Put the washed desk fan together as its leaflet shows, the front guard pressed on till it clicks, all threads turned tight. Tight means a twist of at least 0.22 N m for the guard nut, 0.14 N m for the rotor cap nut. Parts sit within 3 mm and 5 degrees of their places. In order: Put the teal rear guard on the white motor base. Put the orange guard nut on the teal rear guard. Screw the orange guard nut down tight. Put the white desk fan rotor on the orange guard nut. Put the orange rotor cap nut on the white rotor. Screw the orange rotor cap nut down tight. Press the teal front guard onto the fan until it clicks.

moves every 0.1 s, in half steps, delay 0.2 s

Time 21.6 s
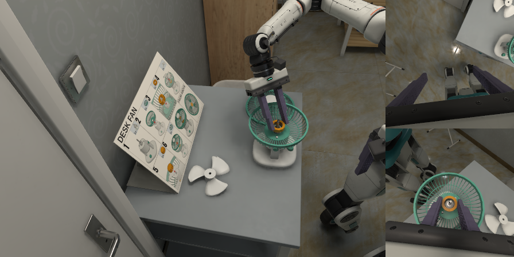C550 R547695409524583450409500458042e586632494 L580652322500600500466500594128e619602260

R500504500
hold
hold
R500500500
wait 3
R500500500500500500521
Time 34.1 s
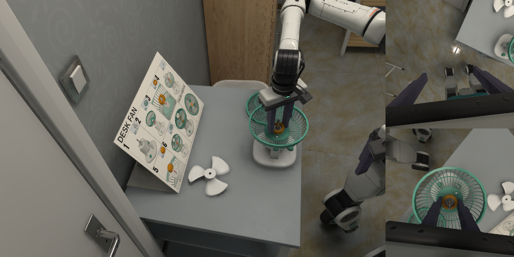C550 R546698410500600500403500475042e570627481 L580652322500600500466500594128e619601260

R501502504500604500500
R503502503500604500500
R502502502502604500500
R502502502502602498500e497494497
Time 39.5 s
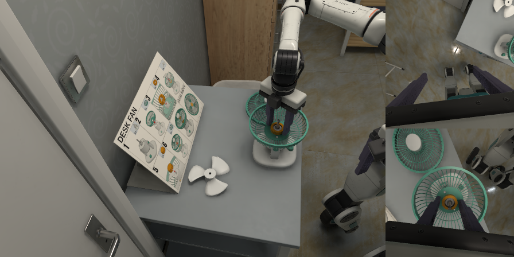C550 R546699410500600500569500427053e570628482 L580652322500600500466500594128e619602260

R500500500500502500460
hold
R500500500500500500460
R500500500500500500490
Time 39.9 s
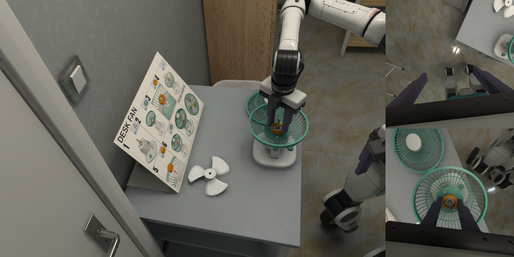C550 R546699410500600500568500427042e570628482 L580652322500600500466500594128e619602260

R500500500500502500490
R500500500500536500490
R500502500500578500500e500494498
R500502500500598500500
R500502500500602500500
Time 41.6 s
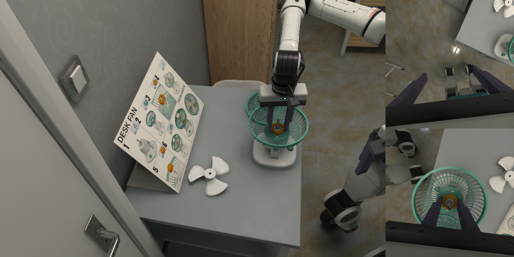C550 R546699410500600500401500515042e570627481 L580652322500600500466500594128e619602260

R502502502500602500500
R502502502500604498500
R502502502500604498500e500496498
R502502502500604500500
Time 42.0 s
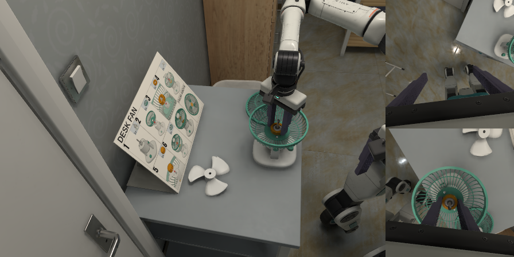C550 R546699410500600500441500581042e570627481 L580652322500600500466500594128e619602260

R502502502500604500500
R502502502500602498500
R502502502500602498500e503494503
R502502502500604500500
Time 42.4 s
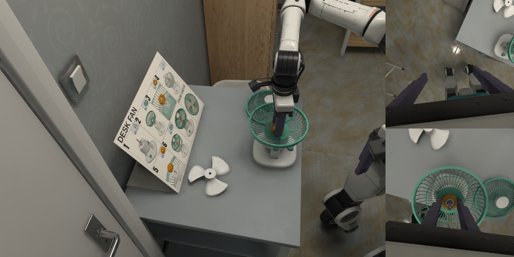C550 R546699410499600500517500599042e570626481 L580652322500600500466500594128e619601260

R502502500500604500500
R502502500500600500500
R502502500498568500500
R502502500498526500500
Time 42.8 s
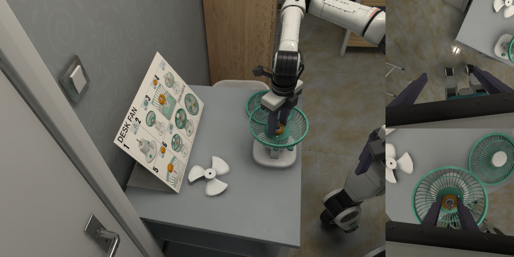C550 R546699410500600501582500557042e570626481 L580652322500600500466500594128e619602260

hold
R502502500500500500500
hold
R502502500500500500511
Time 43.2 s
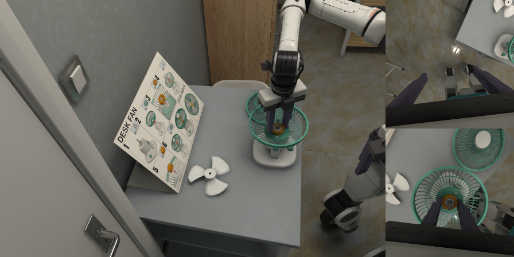C550 R546699410500600500596500529042e570626481 L580652322500600500466500594128e619602260

hold
hold
hold
R500498500500496500500
R498498500500464500500
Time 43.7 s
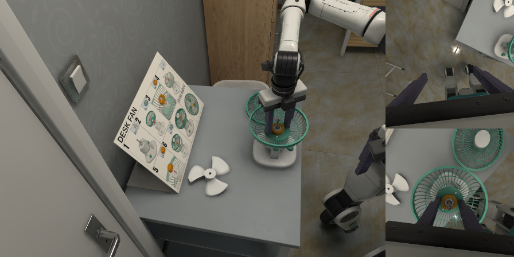C550 R547700410500600500596500529053e570626481 L580652322500600500466500594128e619602260

R498500500500424500500e500496500
R500500500500404500500
R500500498498400500500
R500500500498400500500
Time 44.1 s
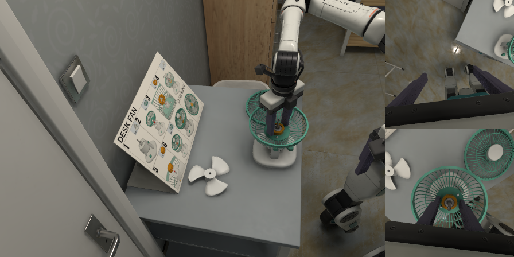C550 R546699411500600501578499563053e570626481 L580652322500600500466500594128e619602260

R500500500500400500500e500498500
R500500500500400500500
R500500500500400500500
R500500500500400500500
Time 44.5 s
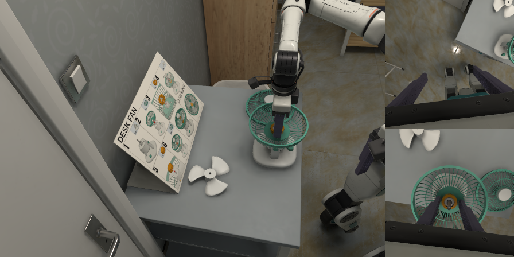C550 R546699410500600500512500599053e570626481 L580652322500600500466500594128e619602260

R500500500500398500500e500494500
R500500500500398500500
R500500500500400500500
R500500500500400500500
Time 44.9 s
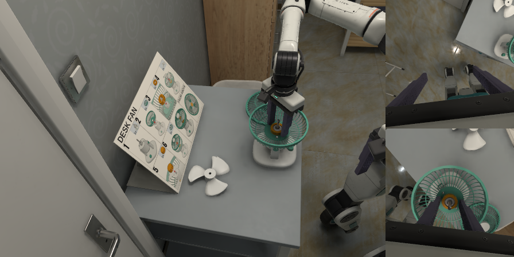C550 R546699410500600500439500579053e570626481 L580652322500600500466500594128e619602260

R500500500498400500500
R500500500500400500500
R500500500500400500500e500496500
R500500500500400500500
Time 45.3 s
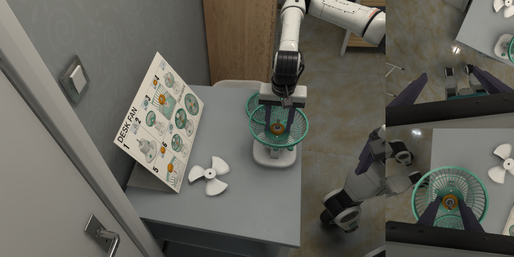C550 R546699410500600500401500514053e570627482 L580652322500600500466500594128e619602260

R500500500500400500500
R500500500500400500500
R498500500500400500500
R500500500500400500500e500496498
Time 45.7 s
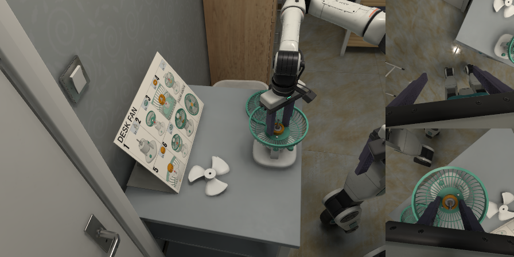C550 R547699410500600500419500441053e570627482 L580652322500600500466500594128e619602260

R500500500500402500500
R500500500500434500500
R500500502502474500500
R500500500
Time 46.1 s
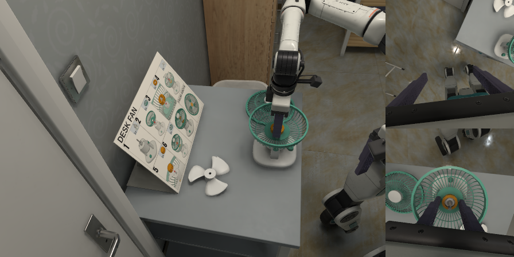C550 R546699410500600500479500402053e570627482 L580652322500600500466500594128e619602260

R500500498500500500460
R500500500500502500460
R500500500500502500460
R500500500500500500460
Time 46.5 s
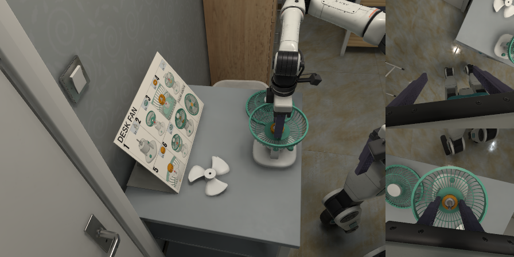C550 R546699410500600500485500401052e570627481 L580652322500600500466500594128e619602260

R500500502500502500490
R500500502500538500490
R500502502500582500490
R500502502500604500500e503494503
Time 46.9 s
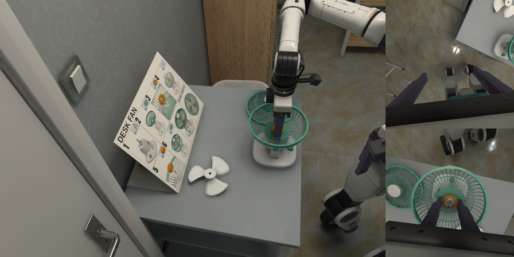C550 R546699410500600500480500402042e570627481 L580652322500600500466500594128e619602260

R500502502500608500500
R500502502500610500500
R500502502500610500500
R500502502500608500500
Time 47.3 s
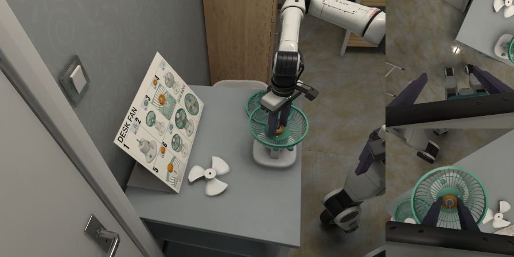C550 R546699410500600500417500444042e570627481 L580652322500600500466500594128e619602260

R500502502500610500500e503496503
R500502502500610500500
R500502502500608500500
R500502502500608500500
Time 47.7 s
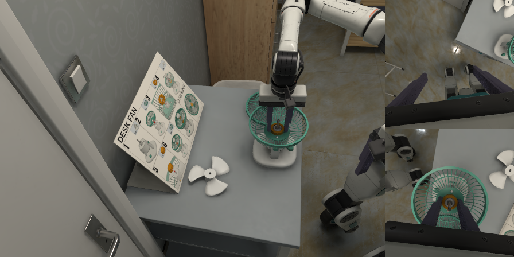C550 R546700410500600500403500524042e570627481 L580652322500600500466500594128e619602260

R502502502500610500500e500498498
R502504502500610500500
R502506502500608500500
R502508502502608500500
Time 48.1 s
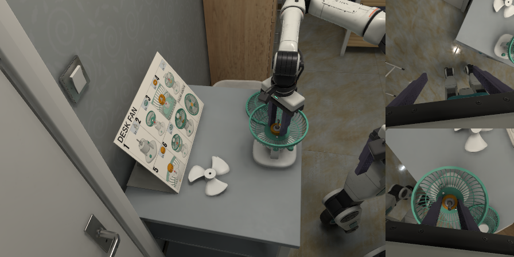C550 R546700410500600500453500588042e570627482 L580652322500600500466500594128e619601260

R502508502502606498500e497496497
R502510502500584498500
R502510502500554498500
R502510502500538498500
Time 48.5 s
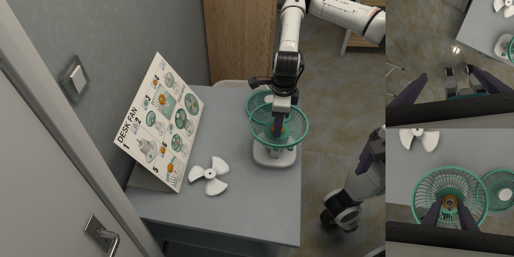C550 R546700410500600500530500595042e570627481 L580652322500600500466500594128e619601260

R502510502500536500500
R502510500500538500500
R502510500500538498500
R502510500500538498500
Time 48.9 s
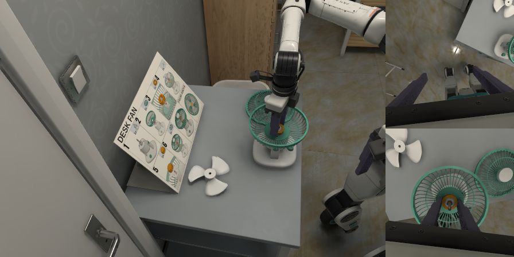C550 R546700410499600500557500582042e570627482 L580652322500600500466500594128e619601260

R502508502500540498500
R500508502500540498500
R500506502502538498500
R502506500502524500500e498496498
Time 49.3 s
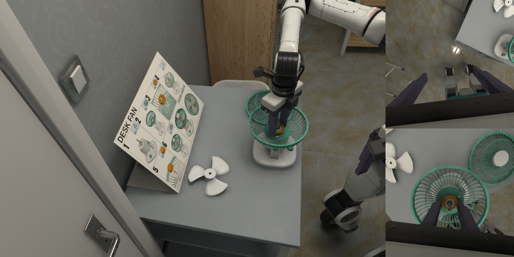C550 R546700410500600500578500562041e570627482 L580652322500600500466500594128e619601260

R502506500500512500500
hold
hold
R500500500500500500500
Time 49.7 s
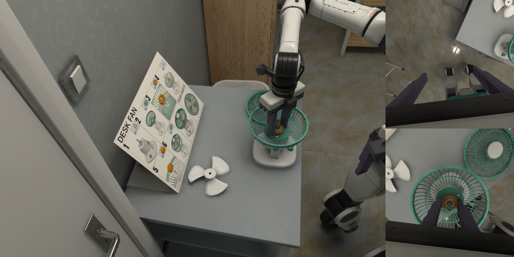C550 R546700410500600500585500552041e570627481 L580652322500600500466500594128e619602260

hold
hold
hold
R500500500500500500515
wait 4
R500492500500502500500
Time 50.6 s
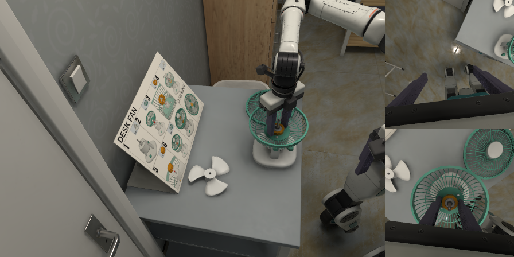C550 R546700410500600500586500552055e570627481 L580652322500600500466500594128e619602260

R502480500500504498500
R502462500
R500442500
R496430499
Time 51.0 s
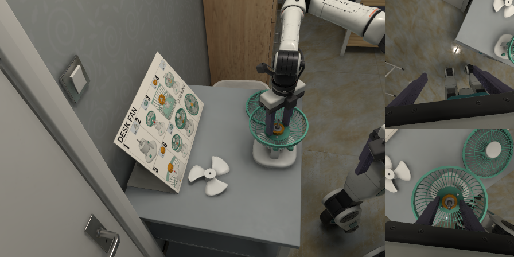C550 R546698410500600500586500551056e570626481 L580652322500600500466500594128e619602260

R491428496
R473440490
R451458480500498500500
R432478472
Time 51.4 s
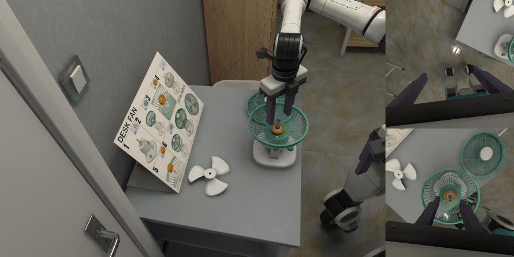C550 R546684410500600500586500550056e570622481 L580652322500600500466500594128e619602260

R419494465e461482445
R410500462500498502500
R408502463
R417512465500498502500
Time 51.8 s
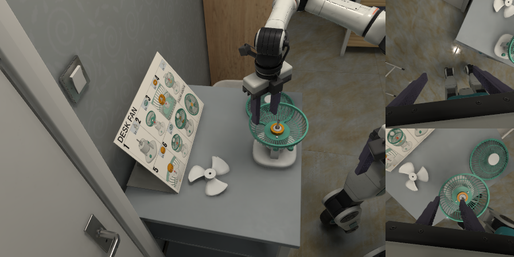C550 R532678404501600500586499551056e563618472 L580652322500600500466500594128e619602260

R426526469
R435544475
R447560481498498502500
R453570484
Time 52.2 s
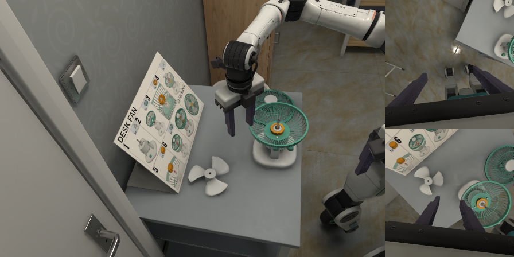C550 R513680396501600500585499552056e555618458 L580652322500600500466500594128e619602260

R455574483500498502500
R457576483
R457576483
R458574485498498502500
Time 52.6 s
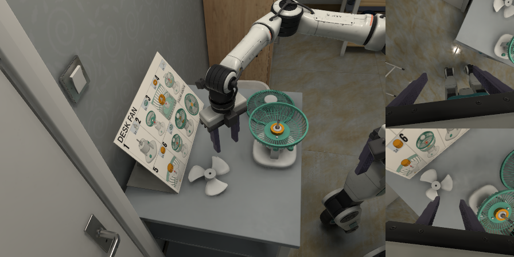C550 R502694392501600500584499553056e551625449 L580652322500600500466500594128e619602260

R460572484
R466562485501498504500
R473548490
R482530494
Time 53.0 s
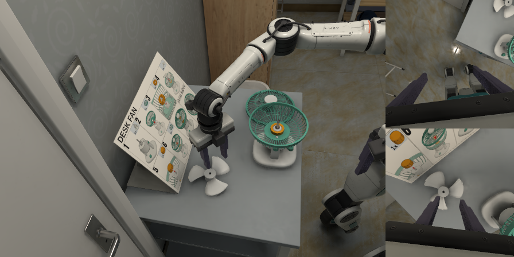C550 R493710388501600500584499554056e548633438 L580652322500600500466500594128e619602260

hold
R498502500
hold
hold
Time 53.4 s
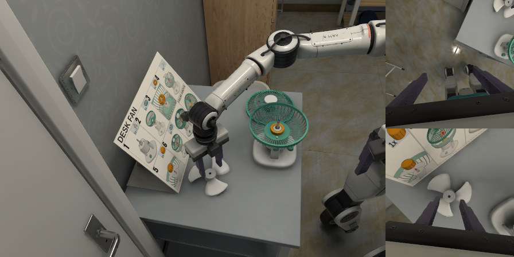C550 R490717387500600500584500555056e548637432 L580652322500600500466500594128e619602260

R500506498
R500518498
R500528498
R500534498
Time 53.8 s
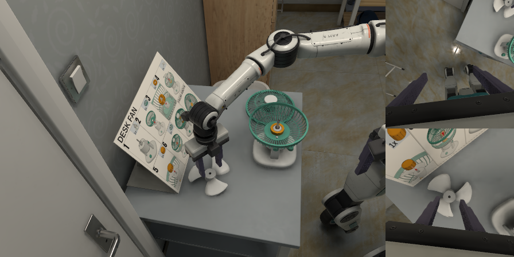C550 R489718387500600500584500555056e548637432 L580652322500600500466500594128e619602260

R500534498
R500526500
R500516500
hold
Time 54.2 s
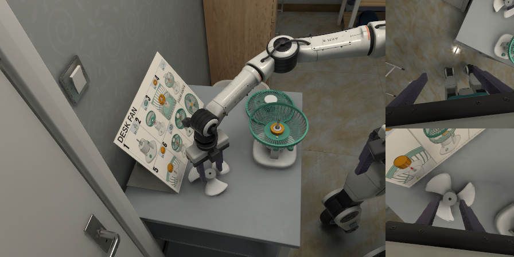C550 R489725386500600500584500555056e548641430 L580652322500600500466500594128e619602260

hold
R500500500500500500460
R500500500500500500460
R500500500500500500460
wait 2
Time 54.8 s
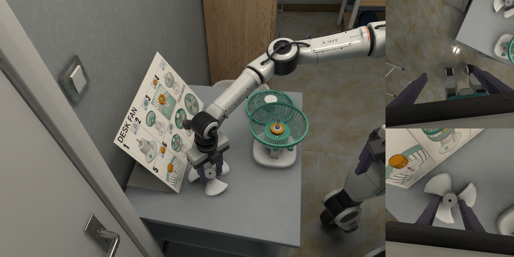C550 R489727386500600500584500555056e548642430 L580652322500600500466500594128e619602260

R500500500500500500463
hold
hold
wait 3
R500484500
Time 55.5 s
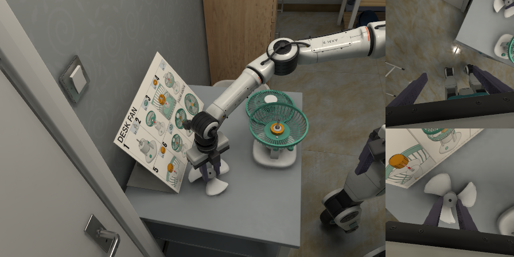C550 R489727386500600500584500555036e548642430 L580652322500600500466500594128e619602260

R502466502500498500500
R507444505500494500500
R514428507500490498500e500454529
R518416506500484498500
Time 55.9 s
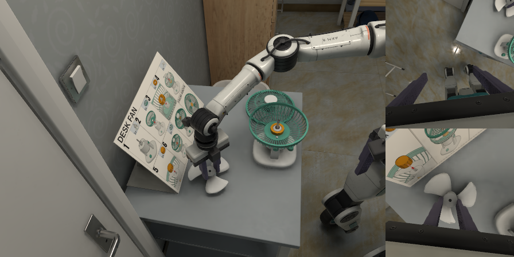C550 R490722386500600500583500556036e548640431 L580652322500600500466500594128e619602260

R524412509500480498500
R527410510500480498500
R527410512500480500500
R529412512502478500500
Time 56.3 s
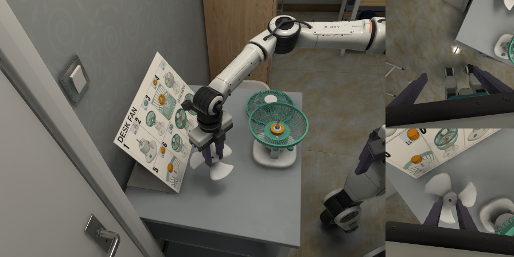C550 R494703388500600500575500566036e548630439 L580652322500600500466500594128e619602260

R532418514502478498500
R545434517500478498500
R559456524500478498500
R572476529500480498500
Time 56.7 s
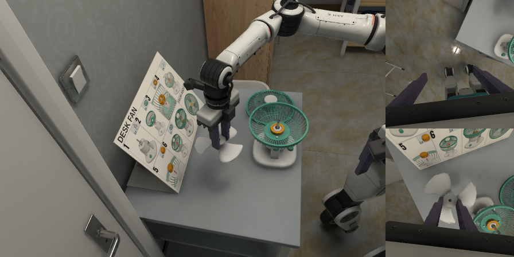C550 R501684391499600500563500578036e551621446 L580652322500600500466500594128e619602260

R581492533500480498500
R583500535502480498500
R579502532502480498500
R572504527500482498500
